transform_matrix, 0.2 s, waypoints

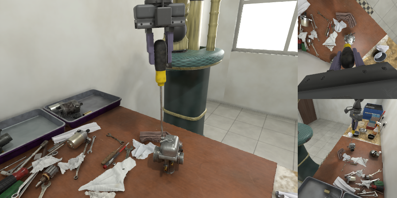R 552 244 347, -1 3 -100, -76 65 2, 33. Camera 923 501 437, -71 -57 -41, -62 79 -3
matrix: -0.646 -0.763 -0.009 0.552 -0.763 0.646 0.026 0.244 -0.014 0.023 -1.000 0.347; gripper: 0.033

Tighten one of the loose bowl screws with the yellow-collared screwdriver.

matrix: -0.822 -0.570 -0.010 0.554 -0.570 0.821 0.026 0.244 -0.007 0.028 -1.000 0.347; gripper: 0.024
